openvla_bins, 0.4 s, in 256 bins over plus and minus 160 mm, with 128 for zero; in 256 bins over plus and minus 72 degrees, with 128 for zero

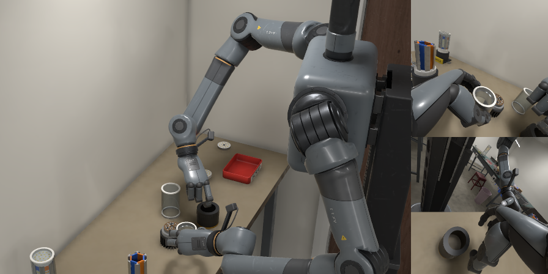R -20 186 1882, -2 87 49, 33 47 -82, 37, tips 17 9 115, 27 81 113, 6 44 75, -13 40 66. L -52 268 1745, -17 8 98, 98 -7 17, 49, tips 17 -13 124, 26 -79 124, 6 -78 124, -14 -42 57. Camera 1198, 3 -87 -50

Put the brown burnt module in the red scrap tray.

117 133 120 128 153 142 92 128 128 128 128 128 127 128 128 128 128 128 128 130 130 124 128 128 128 91 128 128 128 128 128 128 128 128 128 128 128 128
